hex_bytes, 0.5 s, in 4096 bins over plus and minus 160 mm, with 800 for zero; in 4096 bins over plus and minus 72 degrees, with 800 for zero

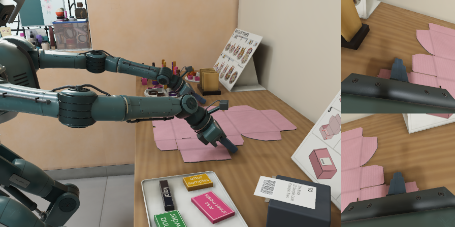R 180 444 832, 71 70 7, 10 -1 -99, 0. L 133 444 1288, 80 59 9, 11 0 -99, 0. Base. Camera 1259, -1 36 93, 100 3 0

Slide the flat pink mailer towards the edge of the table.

70582C6E5800800800FFF70D8216D78047FD803FFF801803800
